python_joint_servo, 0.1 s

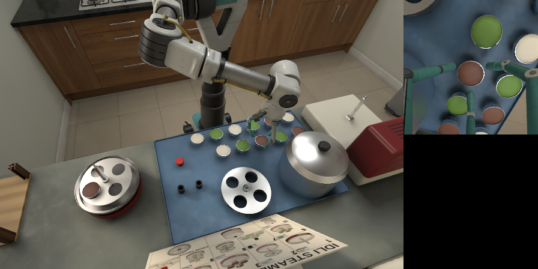R joints 104 24 -113 90 -80 72 77, 528 -22 51, 0 0 -100, -96 27 0, 63, tips 0 -38 199, 33 19 199, -33 19 200. Torso joints 340. Base. Camera 922 -424 734, -58 21 -79, 36 93 -1
arm.servo_j([1.811, 0.425, -1.969, 1.564, -1.388, 1.263, 1.348])
arm.gripper.move(0.063)
arm.move_thumb(0.000, -0.038, 0.199)
arm.move_index(0.033, 0.019, 0.199)
arm.move_middle(-0.033, 0.019, 0.200)
torso.move(0.340)
base.move(0.000, 0.000, 0.000)

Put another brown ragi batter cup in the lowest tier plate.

arm.servo_j([1.788, 0.420, -1.978, 1.558, -1.408, 1.241, 1.353])
arm.gripper.move(0.061)
arm.move_thumb(0.000, -0.037, 0.199)
arm.move_index(0.032, 0.018, 0.199)
arm.move_middle(-0.032, 0.018, 0.200)
